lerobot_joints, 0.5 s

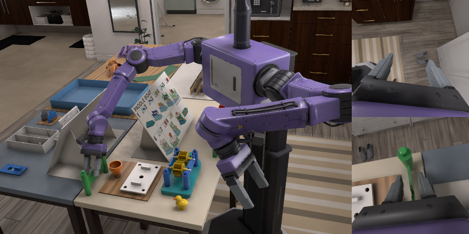R joints 89 32 56 66 112 30 -31, 678 -179 75, 41 38 -83, 67 -74 0, 36. L joints 149 72 33 108 21 149 76, 408 498 334, -23 52 -82, 91 42 1, 80. Torso joints 838. Base. Camera 883 1007 963, -40 -77 -50, -86 50 -7
{"right_j1.pos": 88.7, "right_j2.pos": 31.9, "right_j3.pos": 56.5, "right_j4.pos": 66.0, "right_j5.pos": 111.8, "right_j6.pos": 30.2, "right_j7.pos": -31.4, "right_grip.pos": 39, "left_j1.pos": 149.3, "left_j2.pos": 71.8, "left_j3.pos": 33.4, "left_j4.pos": 107.8, "left_j5.pos": 21.3, "left_j6.pos": 149.1, "left_j7.pos": 76.5, "left_grip.pos": 85, "t1.pos": 837.7, "forward.pos": 0.0, "left.pos": 0.0, "turn_left.pos": 0.0}

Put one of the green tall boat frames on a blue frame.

{"right_j1.pos": 88.6, "right_j2.pos": 31.9, "right_j3.pos": 56.4, "right_j4.pos": 65.9, "right_j5.pos": 111.7, "right_j6.pos": 29.9, "right_j7.pos": -31.0, "right_grip.pos": 0, "left_j1.pos": 149.3, "left_j2.pos": 71.8, "left_j3.pos": 33.4, "left_j4.pos": 107.7, "left_j5.pos": 21.3, "left_j6.pos": 149.1, "left_j7.pos": 76.5, "left_grip.pos": 85, "t1.pos": 837.7, "forward.pos": 0.0, "left.pos": 0.0, "turn_left.pos": 0.0}
